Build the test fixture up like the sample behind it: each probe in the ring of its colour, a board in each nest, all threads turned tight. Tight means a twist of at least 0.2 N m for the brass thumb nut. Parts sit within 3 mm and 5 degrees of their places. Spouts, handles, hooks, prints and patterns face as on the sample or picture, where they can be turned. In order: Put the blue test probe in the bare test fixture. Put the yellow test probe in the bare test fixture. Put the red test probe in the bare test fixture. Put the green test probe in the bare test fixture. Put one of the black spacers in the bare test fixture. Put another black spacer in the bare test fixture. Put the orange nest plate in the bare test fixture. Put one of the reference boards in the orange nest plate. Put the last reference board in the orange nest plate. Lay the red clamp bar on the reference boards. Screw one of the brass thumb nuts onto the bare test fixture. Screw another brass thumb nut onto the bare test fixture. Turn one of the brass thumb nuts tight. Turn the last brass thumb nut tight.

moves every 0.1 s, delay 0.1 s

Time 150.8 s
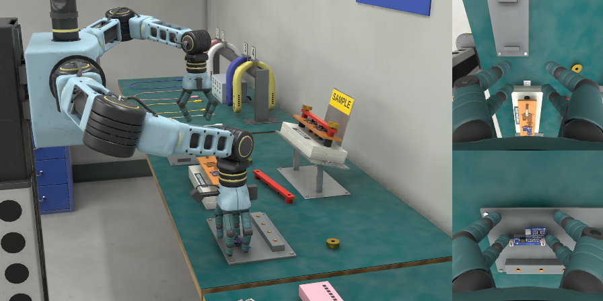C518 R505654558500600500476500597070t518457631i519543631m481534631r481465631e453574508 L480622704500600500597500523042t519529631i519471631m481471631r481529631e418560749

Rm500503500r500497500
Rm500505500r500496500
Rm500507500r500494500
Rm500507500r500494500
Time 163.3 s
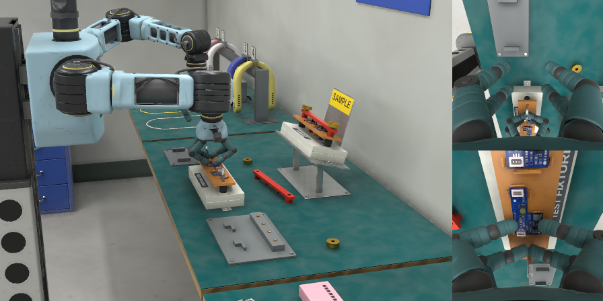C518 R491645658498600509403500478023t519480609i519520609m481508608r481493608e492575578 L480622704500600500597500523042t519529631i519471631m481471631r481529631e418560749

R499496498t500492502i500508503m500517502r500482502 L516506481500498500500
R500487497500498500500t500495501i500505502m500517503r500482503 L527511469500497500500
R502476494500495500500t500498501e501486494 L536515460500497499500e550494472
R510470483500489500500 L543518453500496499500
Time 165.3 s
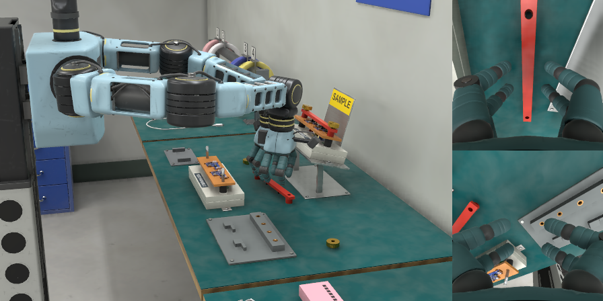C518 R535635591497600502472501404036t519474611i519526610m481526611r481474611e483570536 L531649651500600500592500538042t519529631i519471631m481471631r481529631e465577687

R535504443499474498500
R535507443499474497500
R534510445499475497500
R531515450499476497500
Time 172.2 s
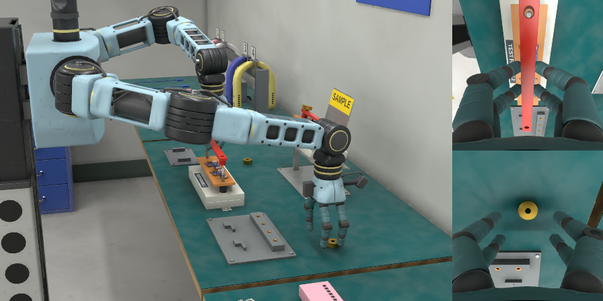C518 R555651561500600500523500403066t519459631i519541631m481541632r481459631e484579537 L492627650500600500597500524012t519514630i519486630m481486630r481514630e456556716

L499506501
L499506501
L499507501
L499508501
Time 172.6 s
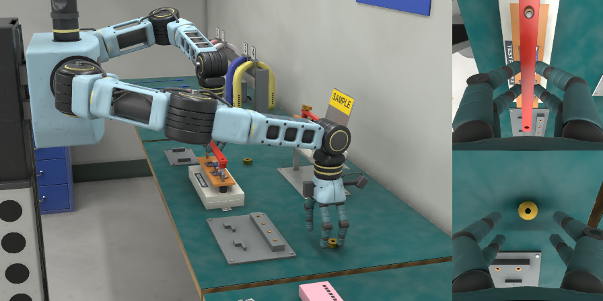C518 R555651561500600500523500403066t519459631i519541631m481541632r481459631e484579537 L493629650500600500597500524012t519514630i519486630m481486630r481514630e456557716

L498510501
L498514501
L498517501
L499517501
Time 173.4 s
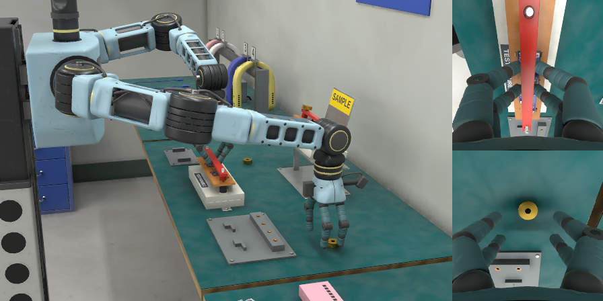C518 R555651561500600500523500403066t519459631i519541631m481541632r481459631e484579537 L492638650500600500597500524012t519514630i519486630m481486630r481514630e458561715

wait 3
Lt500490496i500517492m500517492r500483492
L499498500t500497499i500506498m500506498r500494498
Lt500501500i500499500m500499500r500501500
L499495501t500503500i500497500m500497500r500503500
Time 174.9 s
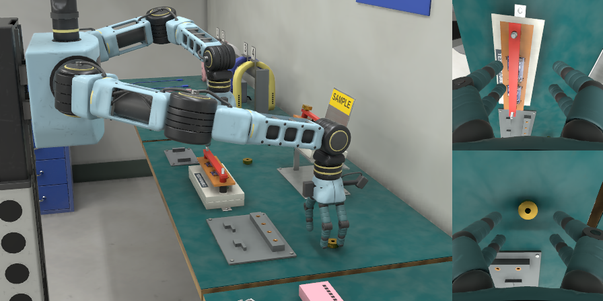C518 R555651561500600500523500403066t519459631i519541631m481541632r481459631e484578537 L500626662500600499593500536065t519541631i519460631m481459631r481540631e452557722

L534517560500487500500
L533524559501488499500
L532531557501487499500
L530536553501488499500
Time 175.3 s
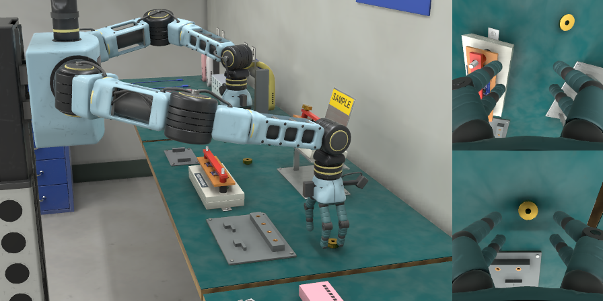C518 R555651561500600500523500403066t519459631i519541631m481541632r481459631e484578537 L511631681499600499587501549065t519541631i519459631m481459631r481540631e451562726

L524541544501488499500
L518543534501490499500
L511539521501492499500
L505532512501495499500
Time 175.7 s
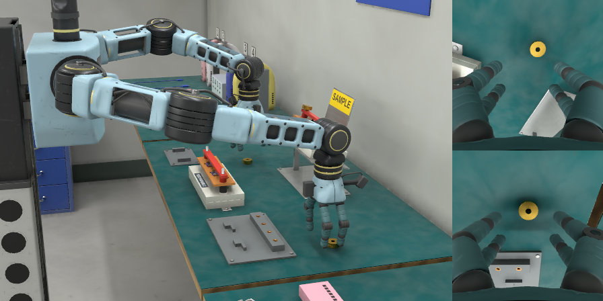C518 R555651561500600500523500403066t519459631i519541631m481541632r481459631e484578537 L519644695499600499580501560065t519541631i519459631m481459631r481540631e452569726

L501521505
hold
hold
hold
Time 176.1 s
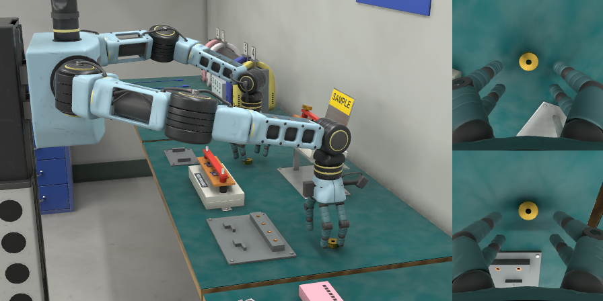C518 R555651561500600500523500403066t519459631i519541631m481541632r481459631e484578537 L520651697500600500578500562065t519541631i519459631m481459631r481540631e452572725

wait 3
L499499500500499500500
hold
hold
L499500500
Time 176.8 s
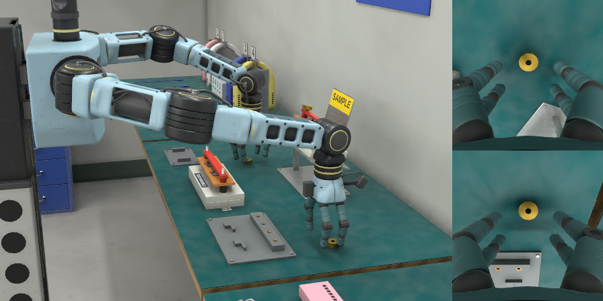C518 R555651561500600500523500403066t519459631i519541631m481541632r481459631e484578537 L520651697500600500578500563065t519541631i519459631m481459631r481540631e453572725

hold
L499500500
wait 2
R499504500t500512500i500488500m500489500r500512500 L500504500t500488500i500512500m500512500r500488500
R499509500 L501509500500501500500
R500512500t500512500i500488500m500489500r500512500 L501512500t500488500i500512500m500512500r500488500
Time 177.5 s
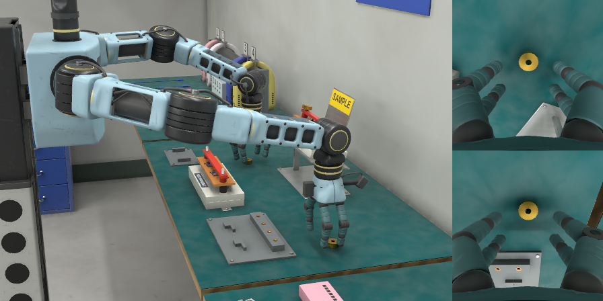C518 R555651561500600500523500403055t519465631i519536631m481537632r481464631e484579537 L520651697500600500578500563055t519535631i519464631m481464631r481536631e453572724

R500512501t500512500i500488500m500487500r500512500 L500512500t500488500i500512500m500512500r500488500
R499509501t500513500i500488500m500487500r500512500 L499509500t500488500i500512500m500512500r500487500
Rt500503499i500497499m500496499r500503499 L498505500t500495500i500511500m500511500r500492500
R498502500t500506499i500491498m500491498r500509498 L498502500t500495500i500505500m500505500r500494500
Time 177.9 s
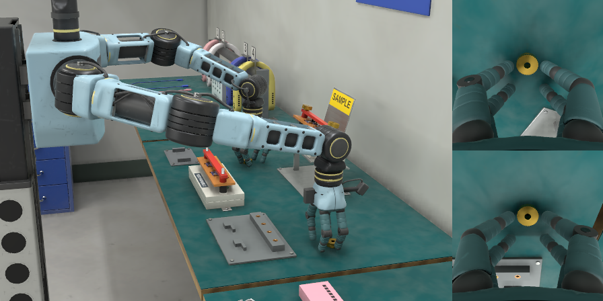C518 R556655561500600500523500403027t519480631i519523631m481522632r481478631e484581538 L521655696500600500578500562026t519520631i519478631m481478631r481521631e454574723

Rt500510497i500485495m500485495r500515495 Lt500498499i500502499m500501499r500498499
Rt500514495i500478492m500479492r500521492 Lt500492498i500508497m500506498r500491497
Rr500516494 Lt500488496i500516494m500513495r500485494
Rt500513495i500479492m500491496 Lt500486495i500521492m500517493r500482493
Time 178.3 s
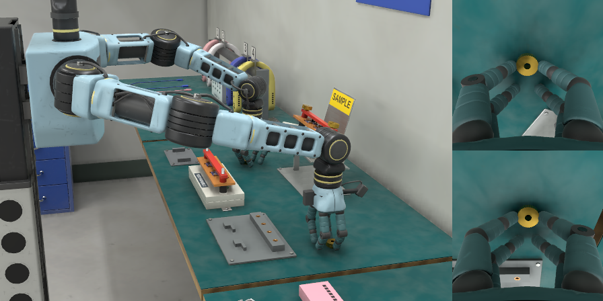C518 R555656561500600500523500403022t519482630i519520631m481507626r481493626e484581538 L521655696500600500578500562024t519519631i519479631m481484630r481515630e454574723

R498497501499499500500m500495498 L499498500r500488494
R495489504499495500500r500505498 L497488499499497500500t500486495i500522492m500508497r500493497
R491480509500488500500 L495476496499493499500m500506498
R481473520500478500500 L487463488500487499500
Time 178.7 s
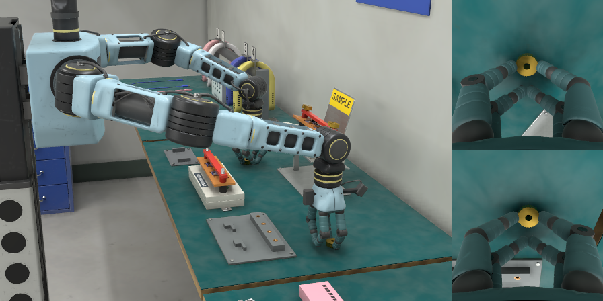C518 R555654561500600500526500404022t519482630i519520631m481506626r481494626e484579537 L521654696500600500577500564022t519518631i519479631m481493626r481505626e453573724

R470470530500469500500 L477455479500483500500
R461470540500462500500e492483485 L468453469500479500500
R456472545500458500500 L461455462500476501500
R453474549500456500500 L456460457500475501500
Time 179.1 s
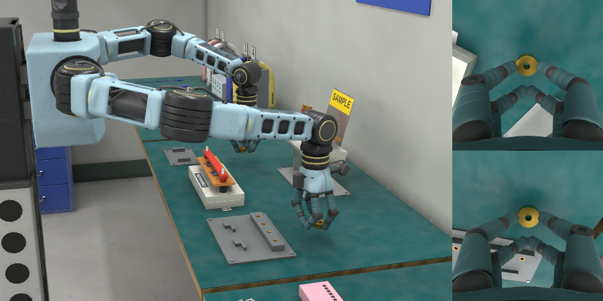C518 R546645571501600500557499418022t519482630i519520631m481506626r481494626e481574532 L514640689501600500564500577022t519518631i519479631m481493627r481505626e450564728

R452475550500455501500 L453464455500475501500e493473501
R451476551500454501500 L454470456500476501500e496476497
R451476551500454501500 L458477460500479501500e498480495
R451477551500454501500 L466488468499483501500
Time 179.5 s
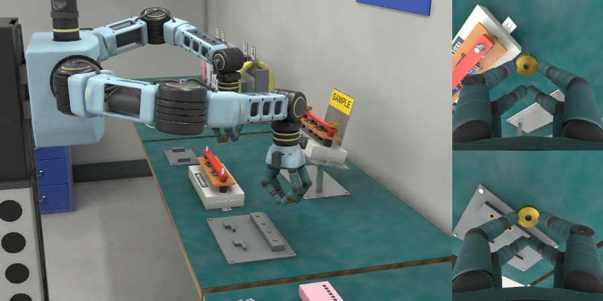C518 R531637587501600500589499455022t519482630i519520631m481506626r481494626e480571530 L500629675501600500541499591022t519518631i519479631m481493627r481505626e448556728

R451477552500454501500 L475497477499488501500
R451478552500454501500 L484502486
R451480551500455501500
R454484548500458501500e514492526
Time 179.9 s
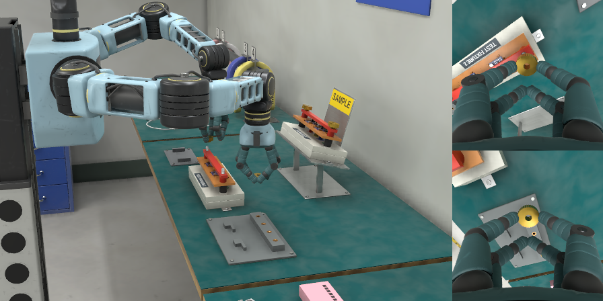C518 R516630603501600500600499503022t519482630i519520631m481506626r481494626e483569535 L493628667500600500529500596022t519518631i519479631m481493627r481505626e448554727

R459489543500463501500e513493525
R467496534500471501500e511495523
R476502524500480501500
R486504514500488501500
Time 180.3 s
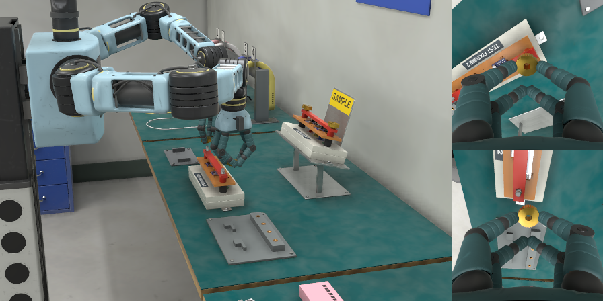C518 R504627616501600499591499541022t519482630i519520631m481506626r481494626e486567542 L492628667500600499528501596022t519518631i519479631m481493627r481505626e448554727

hold
hold
R498500501
hold
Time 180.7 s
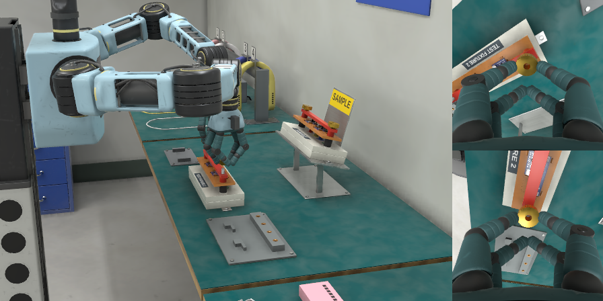C518 R502628618500600499588500548022t519482630i519520631m481506626r481494626e487567544 L492628667500600499529501596022t519518631i519479631m481493627r481505626e448555727

hold
hold
hold
R499500499
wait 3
R499500499 L500501500
R499501499 L501503500
R498503499 L501505500
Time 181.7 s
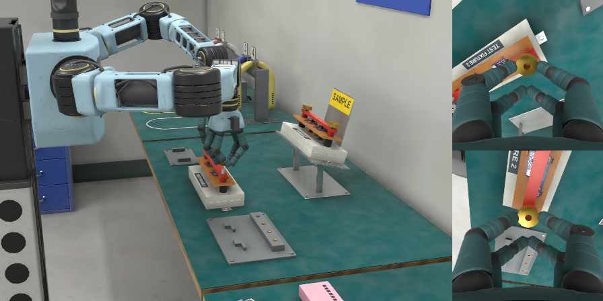C518 R502629618500600500588500548022t519482630i519520631m481506626r481494626e487568543 L493628667500600499529501596022t519518631i519479631m481493627r481505626e448555727

R498505500 L500506500
R499506500 L500507500
R499507500 L499507500
R499507500 L499507500
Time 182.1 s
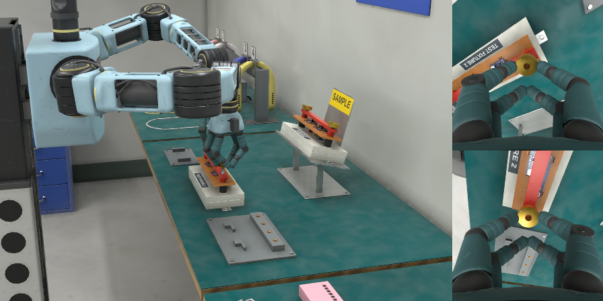C518 R502630618500600500588500548022t519482630i519520631m481506626r481494626e487568543 L493630667500600499529501596022t519518631i519479631m481493627r481505626e449556727

R499507500 L499507500
R499506500 L499506500
R499505500 L499505500
hold
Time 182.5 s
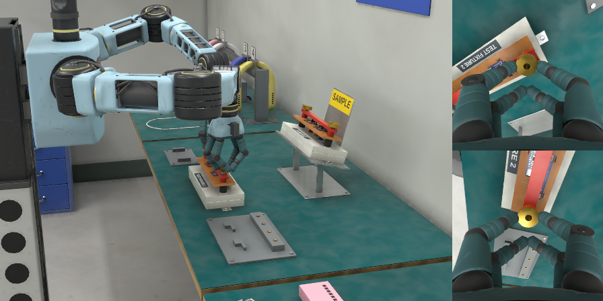C518 R502633618500600499588500548022t519482630i519520631m481506626r481494626e487569544 L493633667500600500529501596022t519518631i519479631m481493627r481505626e449557726

hold
hold
hold
R497500499501514500500t500515495i500474489m500490496r500509496 L498501497501514500500t500485494i500525489m500509495r500491495
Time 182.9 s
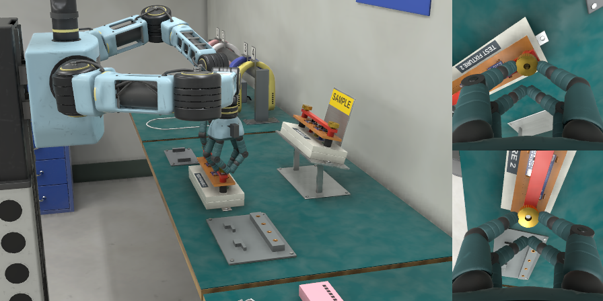C518 R501633618500600500588500548022t519482630i519520631m481506626r481494626e487569544 L493633667500600499529501596022t519518631i519479631m481493627r481505626e449557726

R495500499501530500500t500524489i500463479m500479487r500521487 L497501495501530499500t500481492i500531485m500515492r500486492
R492500499501548500500t500527487i500459475m500475483r500525484 L495501492501550499500r500485492
R490500500500561500500r500524484 L493501491500564500500t499479491i500532484m500516491r500484491
R489500502500570500500t500526487i500461476m500477484r500522485 L490501492500572500500e502504499
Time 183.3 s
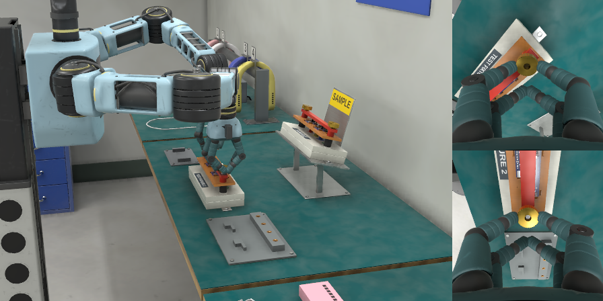C518 R500633618500600500600500507021t518482630i519519630m481505626r481495626e487570542 L492633665500600500567500575022t519518631i519480631m481494626r481504626e450558726

R489500504500574500500t500525488i500462478m500478486r500521486 L488501493500576500500e501503500
R490500506500575500500t500525489i500463479m500479487r500520487 L487501495500578500500t500480491r500485491e499504503
R491500508500576500500t500524489 L487501498500579500500e498504504
R493500510500576500500m500480487 L486501501500579500500e496504506
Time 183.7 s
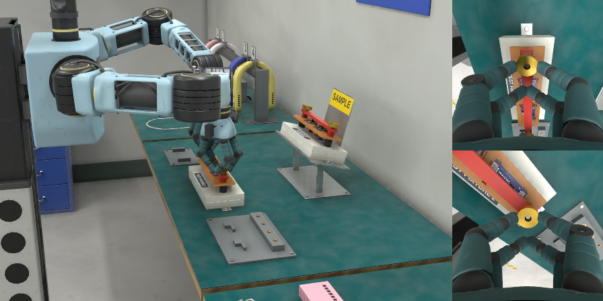C518 R496633619500600500573500432021t518482630i519519631m481505626r481495626e487570544 L488633663500600500600500500022t518518630i519480631m481494626r481504626e450559726

R495500511500576500500i500464480r500519488e504498509 L487500503500579500500
R498500512501576500500e504497511 L488500506500579500500i500533483m500516490r500484490
R500500512501576500500 L490500508500579500500
R503500511501576500500 L492500510500579500500
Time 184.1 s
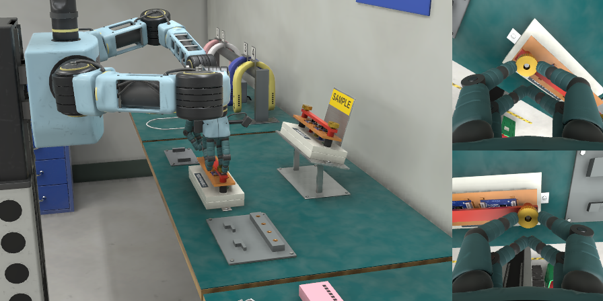C518 R495633622500600500498500400021t518482630i519520631m481505626r481495626e488570547 L485633665501600500565500424021t519518630i519480631m481494626r481504626e448560729

R505500510500576500500t501523490m500481488 L494501511500579501500
R508500509500576500500 L497501512500579501500e492504510
R509500508500576500500 L499500512500578500500e492502509
R511500505501576500500 L502500512500578500500e493502508
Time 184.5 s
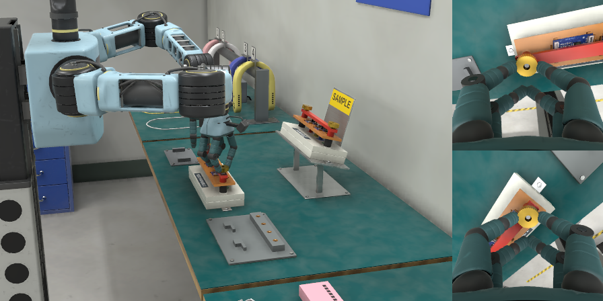C518 R497633626500600500425500434021t518482630i519520631m481505626r481495626e489570550 L483633669500600500484500401021t519518630i519480631m481494626r481504626e445561733

R512500503501576500500i499464481r500518489 L505501511501578500500e496504505
R512500500501576500500 L507501509501579500500e498505503
R512500498500576500500t500522491i499465481m500482489 L509500507501579500500t500479491i500534482m500517490r500483490e499504502
R511500495500576500500t500521491r500517490 L511500505500578500500e501505500
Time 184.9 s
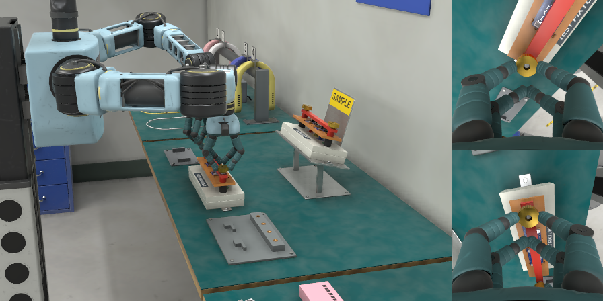C518 R500633627500600500401500512021t518482630i519520631m481505626r481495626e490570551 L485633672501600500414501448021t519518630i519480631m481494626r481504626e444562734

R510500493500576500500i499466482m500483489 L512500503500578501500e503504498
R509500491500576499500i499466482m500483490r500516490 L512501500501578500500e505503496
R507500490500574499500 L512501497501577500500e507504494
R504500490500566500500 L510501495501569500500e507504494
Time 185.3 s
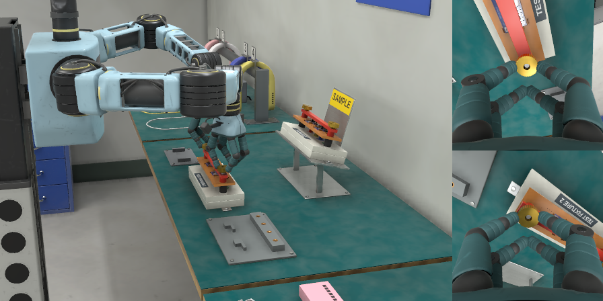C518 R503633624500600500442500582021t518482630i519520631m481505626r481495626e489570550 L489633673500600500405500531021t519518630i519480631m481494626r481504626e445563733

R502500491500555500500 L508501495500557500500e507503493
R501500493500537500500t500520492i499467483m500484491r500516491 L505501496500538500500
L502500497500521500500
hold
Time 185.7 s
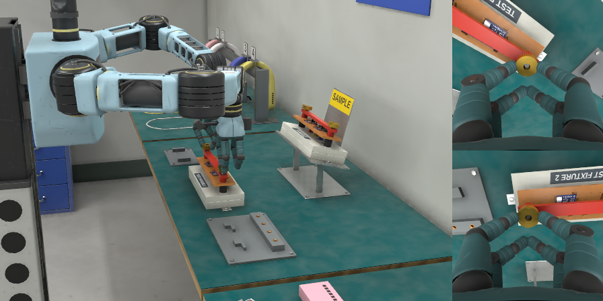C518 R504633622500600500487500599021t518482630i519520631m481506627r481495626e489570548 L491633672500600500432500573021t519518630i519480631m481494626r481504626e446564732

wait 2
Ri499468484m500485491r500515491
Rt500515495i499475489m500488494r500511494 Lt500484494i500526488m500513493r500487493
R500500500500497500500t500505498i500491497m500496498r500504498 L499501499501498500500t500495498i500509497m500504498r500496498
R500500501500493500500t500499500i500501500m500501500r500499500 L498501499501493500500t500501500i500499500m500499500r500501500
